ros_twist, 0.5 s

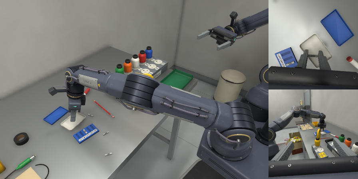R 356 -96 294, 18 98 -12, 98 -17 7, 110. L 599 535 47, 11 23 -97, 90 -44 -1, 27. Camera -34 728 674, 58 -52 -62, -67 -74 0

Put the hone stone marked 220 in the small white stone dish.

right_twist: {linear: {x: 0.000, y: 0.000, z: 0.000}, angular: {x: 0.00, y: 0.00, z: 0.00}}
right_gripper: {position: 0.110}
left_twist: {linear: {x: 0.013, y: 0.004, z: -0.020}, angular: {x: -0.01, y: -0.01, z: -0.09}}
left_gripper: {position: 0.025}
